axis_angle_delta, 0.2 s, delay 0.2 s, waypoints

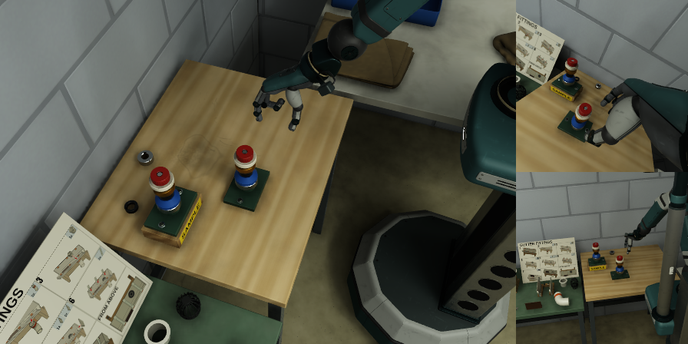R 536 219 256, -1 28 -96, 100 2 0, 39, tips 15 10 124, 15 84 125, 7 43 74. Camera 300 850 1031, 23 -52 -82, -92 -39 -2

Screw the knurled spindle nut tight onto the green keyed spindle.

done
